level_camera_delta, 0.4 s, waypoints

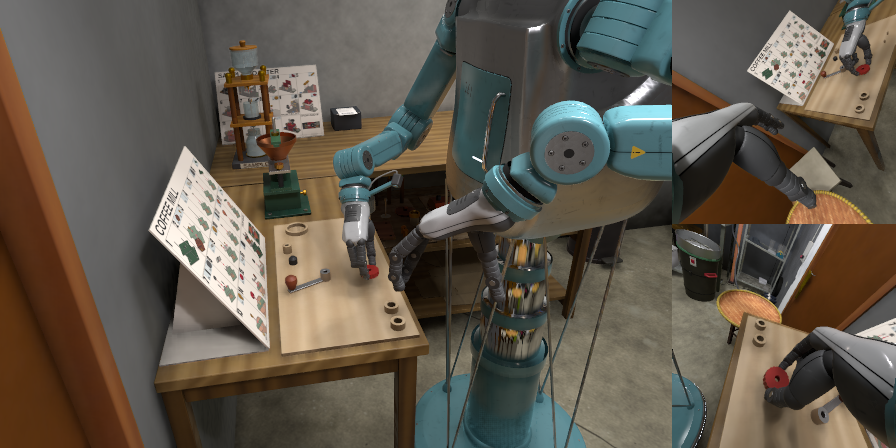R 39 537 843, 20 98 -7, -32 0 -95, 21, tips 15 20 124, 15 68 126, 7 44 69. L 121 347 498, 0 100 0, 93 0 -36, 96, tips 15 12 123, 21 -106 124, 4 -106 125. Base. Camera 588, -2 46 89, 100 5 0

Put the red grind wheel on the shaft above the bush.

R461451577501519500485t501511498i501489498m500500496 L500500500
